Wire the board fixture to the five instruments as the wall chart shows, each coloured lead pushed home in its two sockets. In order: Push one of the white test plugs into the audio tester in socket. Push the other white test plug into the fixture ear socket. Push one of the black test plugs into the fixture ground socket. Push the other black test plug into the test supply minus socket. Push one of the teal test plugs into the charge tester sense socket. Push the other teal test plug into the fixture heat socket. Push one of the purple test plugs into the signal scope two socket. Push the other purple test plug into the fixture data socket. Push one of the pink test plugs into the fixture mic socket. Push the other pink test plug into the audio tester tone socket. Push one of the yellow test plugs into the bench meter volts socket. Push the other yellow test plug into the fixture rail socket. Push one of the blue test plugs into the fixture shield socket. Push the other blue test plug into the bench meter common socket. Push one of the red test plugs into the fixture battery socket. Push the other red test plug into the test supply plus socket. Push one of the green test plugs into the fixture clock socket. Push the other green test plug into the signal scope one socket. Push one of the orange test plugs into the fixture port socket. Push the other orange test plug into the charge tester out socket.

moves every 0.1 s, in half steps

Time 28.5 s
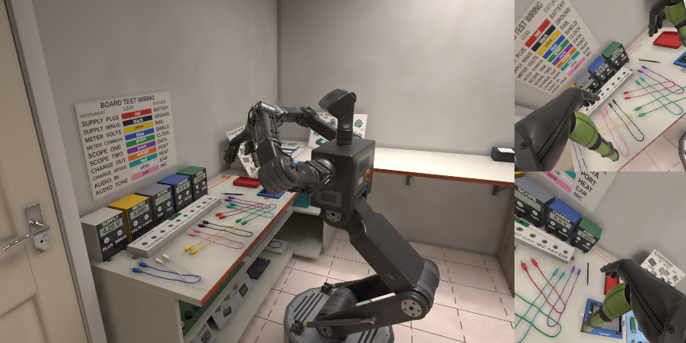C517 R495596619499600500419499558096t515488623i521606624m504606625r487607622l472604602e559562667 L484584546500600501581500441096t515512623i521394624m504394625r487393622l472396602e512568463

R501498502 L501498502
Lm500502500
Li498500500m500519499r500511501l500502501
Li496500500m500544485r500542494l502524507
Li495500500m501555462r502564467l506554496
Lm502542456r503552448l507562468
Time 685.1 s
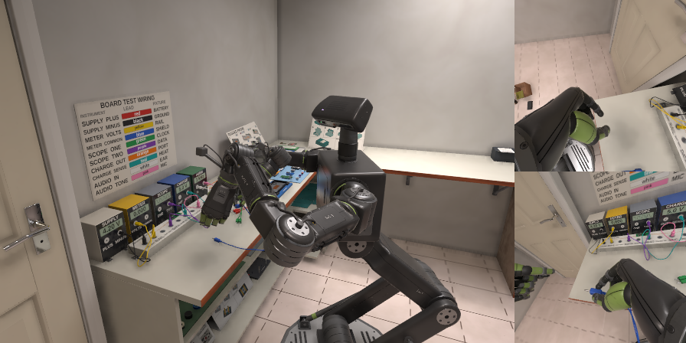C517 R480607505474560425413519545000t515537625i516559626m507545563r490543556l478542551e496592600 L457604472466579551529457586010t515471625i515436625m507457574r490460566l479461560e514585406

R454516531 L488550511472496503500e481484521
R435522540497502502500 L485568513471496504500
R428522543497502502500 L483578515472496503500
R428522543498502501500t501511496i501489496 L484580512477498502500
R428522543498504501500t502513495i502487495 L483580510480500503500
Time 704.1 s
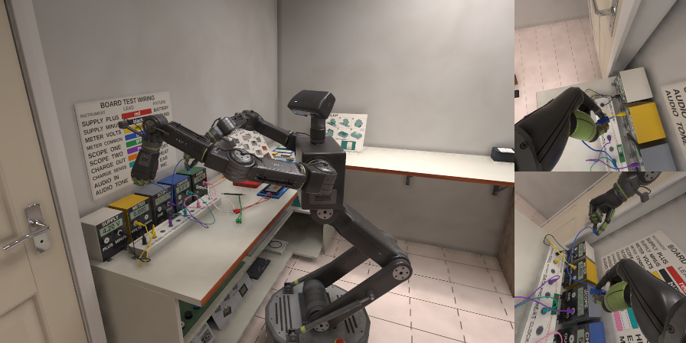C517 R425592572452588508432469434000t515537625i516559626m507545563r490543556l478542551e488563659 L394590521477577560523445580001t516464624i516442625m507454562r490457556l478458551e481571500

B507507493
Lt500492497
hold
Rt502510497
hold
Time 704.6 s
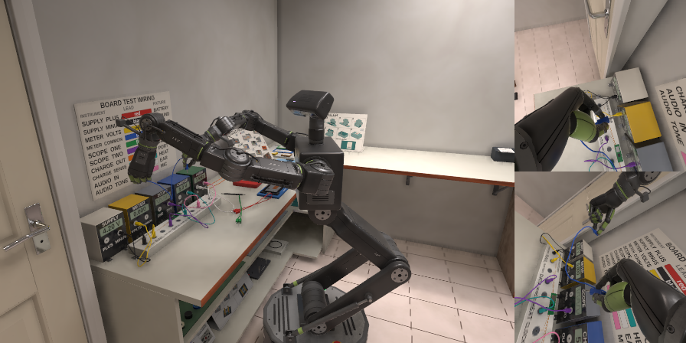C517 R424592573452587508431468435000t515537625i516559626m507545563r490543556l478542551e487563658 L392589523477577560525445580001t515465624i516442625m507454562r490457556l478458551e479571500

hold
hold
hold
hold
hold
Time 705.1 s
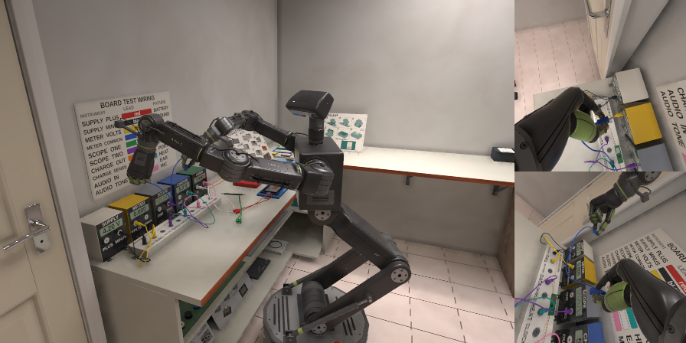C517 R424592573452587508431469434000t516537625i516559626m507545563r490543556l478542551e487563657 L392590522477577560525445580001t515465624i516442625m507454562r490457556l478458551e479571500

hold
hold
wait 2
R500510497507494502500 L502508506500502500500
R497526490515488507500 L500524510503504500500
R491546482521484509500 L497542512504504499500
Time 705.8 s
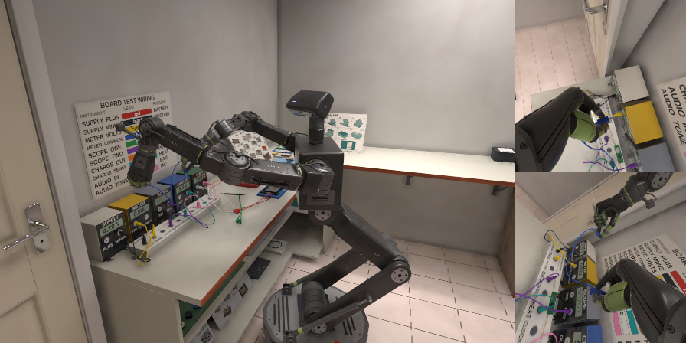C517 R423596571449585512436472428000t516537625i516559626m507545563r490543556l478542551e486564656 L391594523478576561526444579001t515465624i516442625m507454562r490457556l478458551e478573499

R488560474527480510500 L495556516504506499500
R487572472529476513500 L494568522504508499500
R487576472529474513500t502512496e484524467 L492572523506508501500
R489580475529476513500t502514496i502487496e485524466 L493574525506506501500
R492584479529476513500t502511496i501489496e484532467 L493576525504506499500
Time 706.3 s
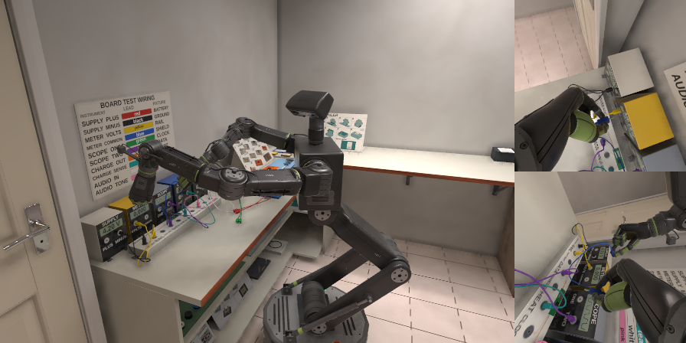C517 R418617564436574523456490411000t516538625i517559626m507545563r490543556l478542551e482570647 L389614529483573566531440574001t515465624i516442625m507454562r490457556l478458551e477585496

R493588483525478511500t501510497i501490497e484538472 L492580526504506499500
R493586490521482509500e486540478 L492578526504506499500
R498566497512488506500e489536485 L495560521504506499500
R502540499 L498534514503504500500
R503518500 L502514506
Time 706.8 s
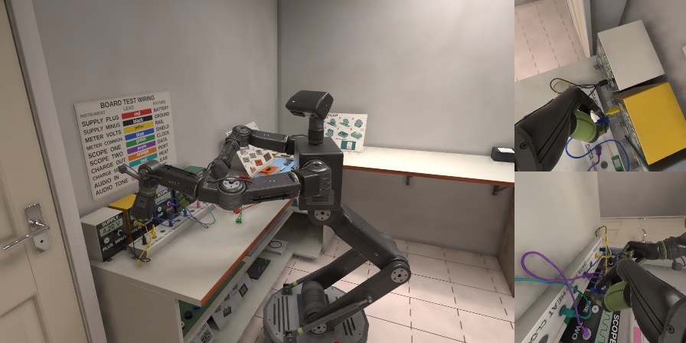C517 R416635561430567524467500405000t516537625i516559626m507545563r490543556l478542551e478579643 L387631534487571570534437570001t515465624i516442625m507454562r490457556l478458551e476594497

L502502503
hold
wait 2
R498502504
R492508506 L504496502
R486516508499500498500
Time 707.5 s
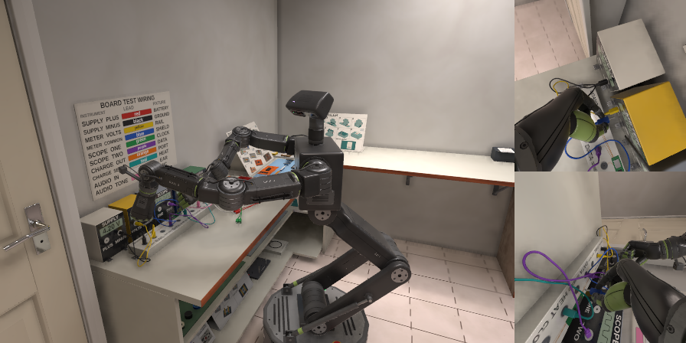C517 R415636562430567524467500406000t516537625i516559626m507545563r490543556l478542551e478581642 L387631534487571569534437570001t515465624i516442625m507454562r490457556l478458551e476595497

R485520506
R489516505499500498500
R497510502
R500504503
hold
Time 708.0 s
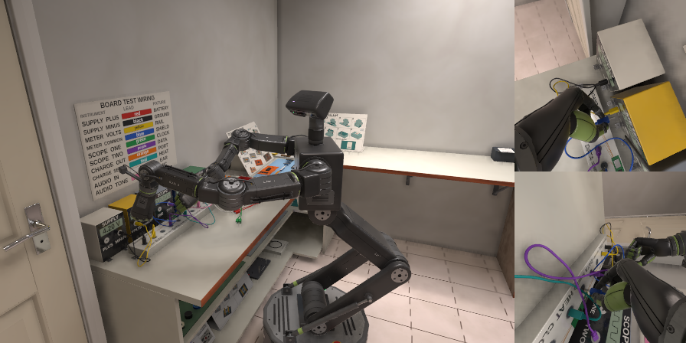C517 R412640563431568524467499406000t516537625i516559626m507545563r490543556l478542551e478584642 L387631534487571569534437570001t515465624i516442625m507454562r490457556l478458551e476595497

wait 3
R504500502
R506502501
R504504502
R503504500
R501504502
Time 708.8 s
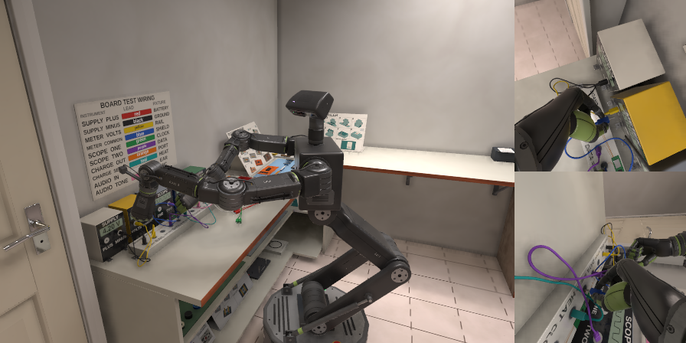C517 R413642563431568524467499406000t516537625i516559626m507545563r490543556l478542551e477585642 L387631534487571569534437570001t515465624i516442625m507454562r490457556l478458551e476595497

R501504502
hold
hold
hold
R504502502t500515495i502485495
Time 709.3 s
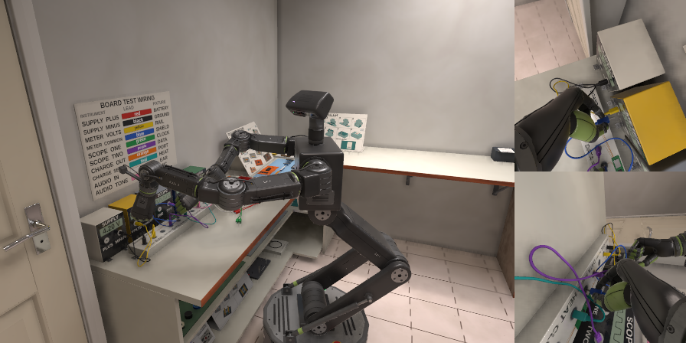C517 R413642562431568524467499406000t516537625i516560626m507545563r490543556l478542551e477585642 L387631534487571569534437570001t515465624i516442625m507454562r490457556l478458551e476595497

R504504502t501517494i503483494
R501504504t501519492i503480492
R498504507t503523491i504477490
R501502504t503526489i505473488
R504502502t504529487i506470486
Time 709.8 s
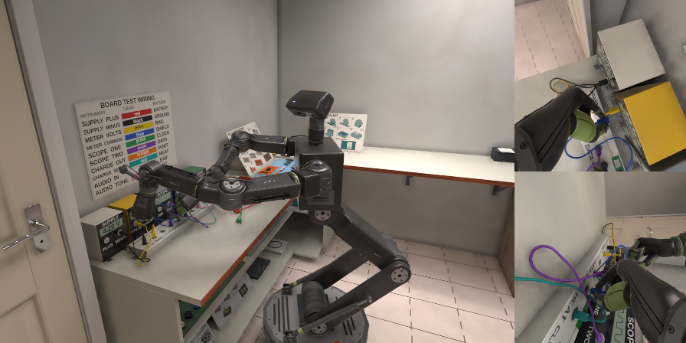C517 R413643562430568523467499405000t515539624i518560626m507545563r490543556l478542551e477586642 L387631534487571569534437570001t515465624i516442625m507454562r490457556l478458551e476595497

R506502501t504531484i504467483
R506502501t505535481i506464480
R502500503
R501500504
Ri507464480
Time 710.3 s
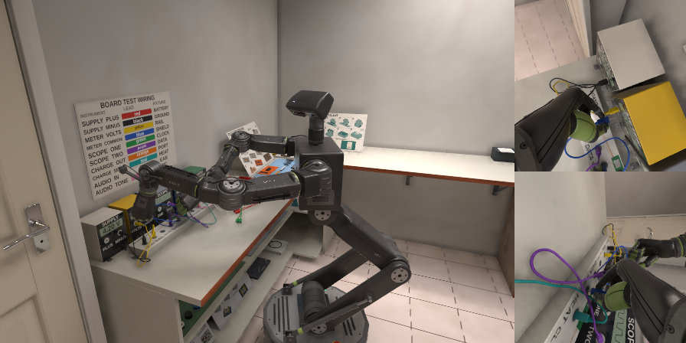C517 R413643562430568523467499405000t514540624i516560626m507545563r490543556l478542551e477586642 L387631534487571569534437570001t515465624i516442625m507454562r490457556l478458551e476595497

hold
R501500504
hold
hold
hold
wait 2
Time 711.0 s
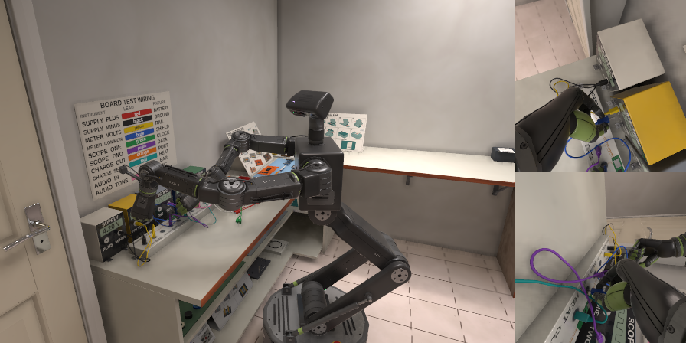C517 R413643562430568523467499405000t514540624i516559626m507545563r490543556l478542551e477586642 L387631534487571569534437570001t515465624i516442625m507454562r490457556l478458551e476595497

R500504507t506536480i508463479
R500506510i508462479
R500508510i508462478
R500508510t506536480
R502508509
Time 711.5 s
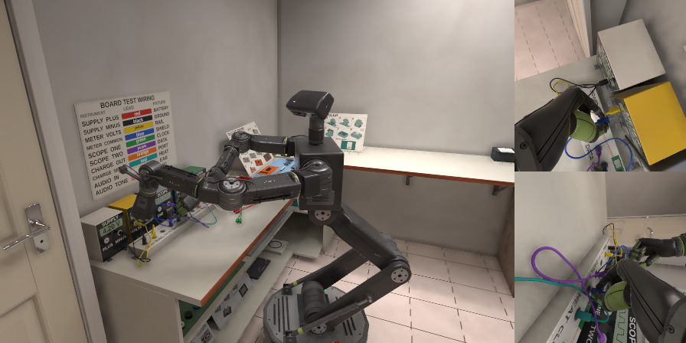C517 R413644563430568523468499405000t514540624i516560626m507545563r490543556l478542551e477587643 L387631534487571569534437570001t515465624i516442625m507454562r490457556l478458551e476595497

R503506508
R505506506502502499500
R504508505
R502508506
R500508510
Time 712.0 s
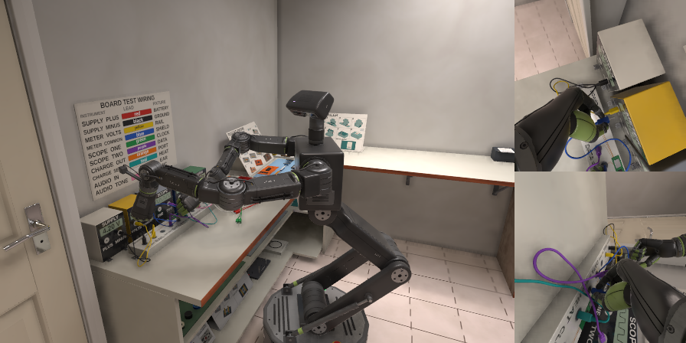C517 R413644563430568523467499405000t514540624i516560626m507545563r490543556l478542551e477587643 L387631534487571569534437570001t515465624i516442625m507454562r490457556l478458551e476595497

R498510511
R498512511
R500512510
R503512510
hold
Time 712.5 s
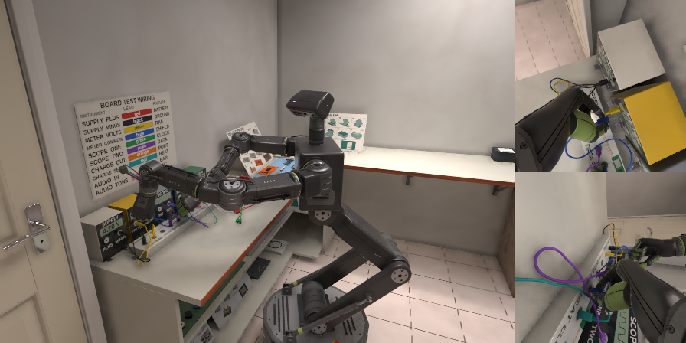C517 R413644563430567523468499405000t514540624i515560626m507545563r490543556l478542551e477588644 L387631534487571569534437570001t515465624i516442625m507454562r490457556l478458551e476595497

R500512510
Lt501492498
hold
hold
R502514509
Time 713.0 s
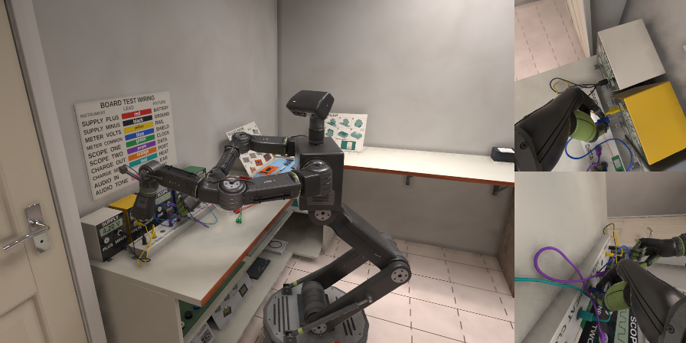C517 R413644563430567523468498405000t514540624i515560626m507545563r490543556l478542551e477588644 L387631534487571569534437570002t515465624i516442625m507454562r490457556l478458551e476595498

R499516508
R499518508
R499518508
R500520507
hold
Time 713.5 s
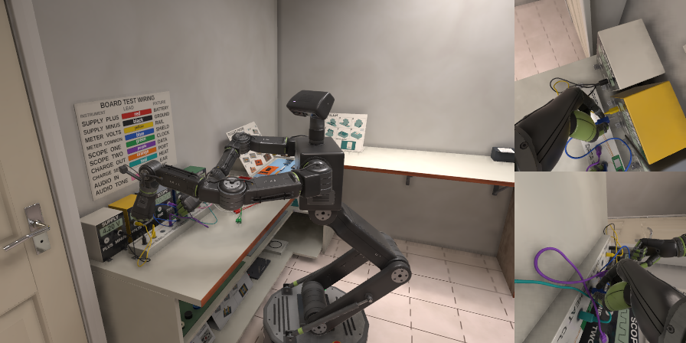C517 R413645563430567523468498405000t513540624i515560626m507545563r490543556l478542551e477589643 L387631534487571569534437570002t515465624i516442625m507454562r490457556l478458551e476595498

R503516508
hold
R503512510e499496496
Re500500500
hold
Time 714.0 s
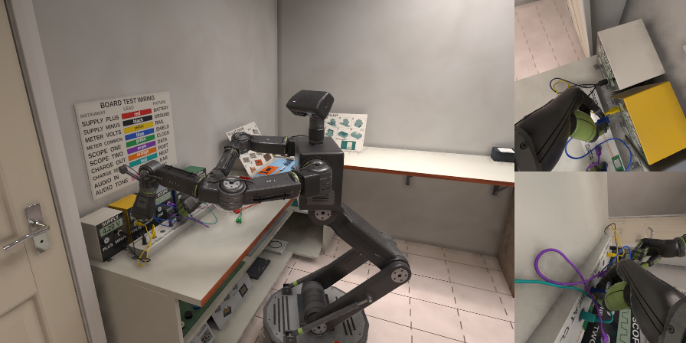C517 R413646563430567523468499405000t514540624i515560626m507545563r490543556l478542551e477588643 L387631534487571569534437570002t515465624i516442625m507454562r490457556l478458551e476595497

R502512509
hold
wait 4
R500508507t506532483i508464481r500500501l500500501
R501504504t504515493i504479491m499501503r500499502
R500502503t502495499i501498498m499497507r500498505l501498505
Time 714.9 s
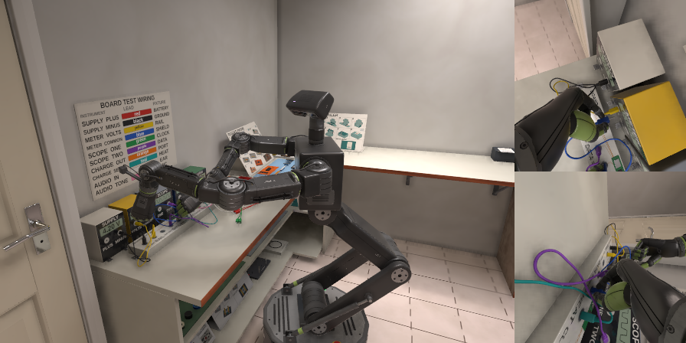C517 R413646563430568523467499405000t514539624i516560626m506545564r490542557l478542552e477588643 L387631534487571569534437570002t515465624i516442625m507454562r490457556l478458551e476595497

R500502503t501488501i500506500m499498510r500498508l501497507
R502500503t500488501i499507500
R502498503t500490501i499506500r500499505l500499504
Rt500496500i499502500m500501502r500500502
Rt500499500
Rt500501500i500499500r500500501
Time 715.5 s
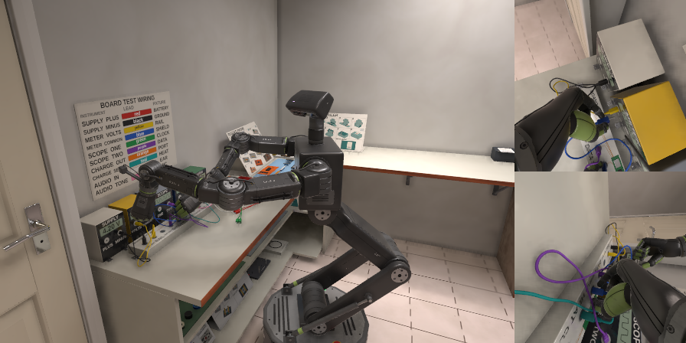C517 R413646563431568524467500406013t515527624i515567625m506544574r490540566l479539559e477588642 L387631534487571569534437570002t515465624i516442625m507454562r490457556l478458551e476595497

hold
R503494500
R509480498
R515462497
R509436496499498506500e506458501
R499420496500496510500 L504496502
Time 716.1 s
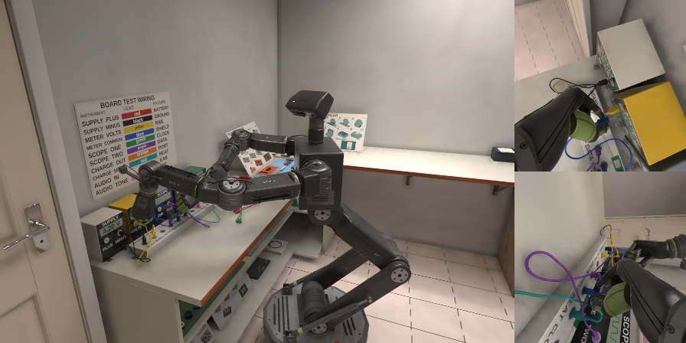C517 R415638562429567523468499405012t515528624i515566625m506544574r490540566l479539559e478582643 L387631534487571569534437570002t515465624i516442625m507454562r490457556l478458551e476595497

R483420500500492520500 L507488510
R468428504497486530500 L511480522
R456436508495484534500 L512478533
R452444508498484534500 L513484538
R459458508498484531500 L512508533
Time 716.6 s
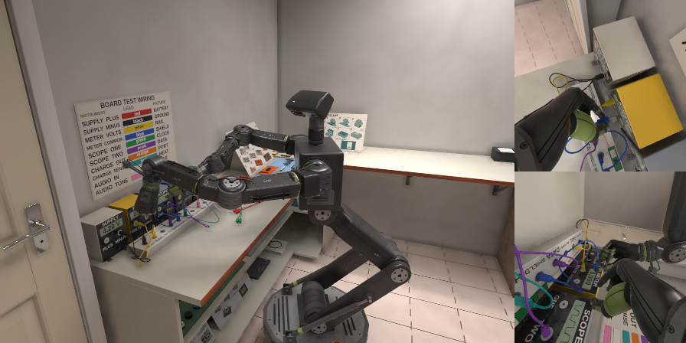C517 R405618562412547513481491402012t515528624i515566625m506544574r490540566l479539559e479580648 L389627540487571569534438570002t515465624i516442625m507454562r490457556l478458551e476594498

R470470507496488528500 L510530527
R485486503497492517500 L505536516e498516504
R497494502500498507500 L500528507e496506505
R503496500500500503500 L501516502e500506503
hold
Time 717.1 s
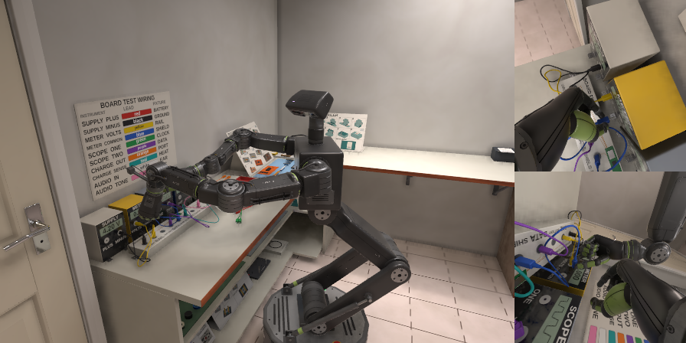C517 R400614562406534507488488402012t515528624i515566625m506544574r490540566l479539559e479584651 L390635544487571569534437570002t515465624i516442625m507454562r490457556l478458551e476597498

hold
hold
hold
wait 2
L503504508
L502510513500498500500
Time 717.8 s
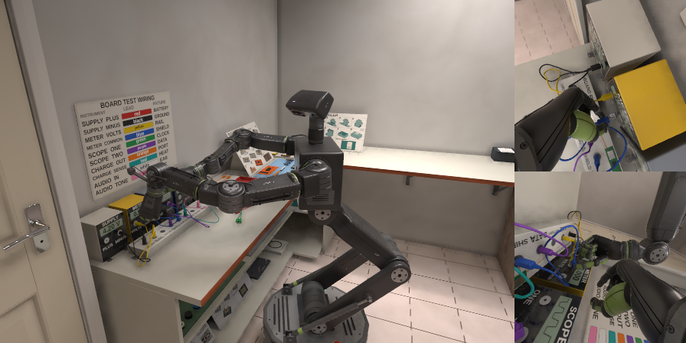C517 R400614562406534507488487402012t515528624i515566625m506544574r490540566l479539559e479585651 L390636545487571570534437570002t515465624i516442625m507454562r490457556l478458551e476598498

L504518519500496500500
L504522522
L500518517498498501500t502492498
L497508512
L498500507500498500500
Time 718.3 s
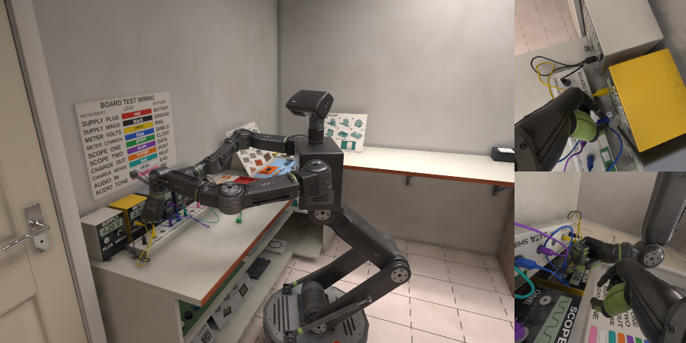C517 R400614562406534507488487402012t515528624i515566625m506544574r490540566l479539559e479585651 L389640549485571569533438571002t516465624i516442625m507454562r490457556l478458551e475600500

hold
hold
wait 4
L501498502
L501498504
L499498506
